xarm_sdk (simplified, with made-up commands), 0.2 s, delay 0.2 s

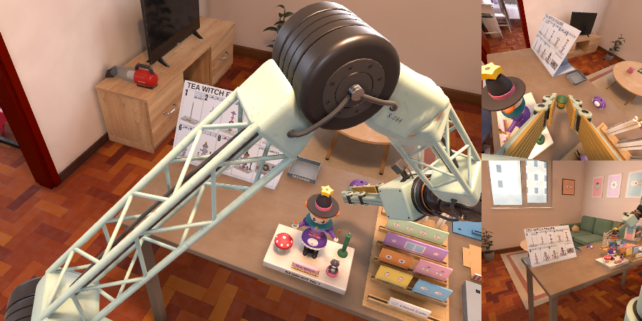R 669 -457 204, 45 57 -68, 79 -61 1, 27. Camera -125 -415 956, 70 27 -66, 38 -92 3
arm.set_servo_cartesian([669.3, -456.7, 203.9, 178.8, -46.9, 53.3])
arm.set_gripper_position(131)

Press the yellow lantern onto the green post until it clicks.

arm.set_servo_cartesian([622.2, -476.3, 182.4, 179.7, -57.4, 77.3])
arm.set_gripper_position(106)
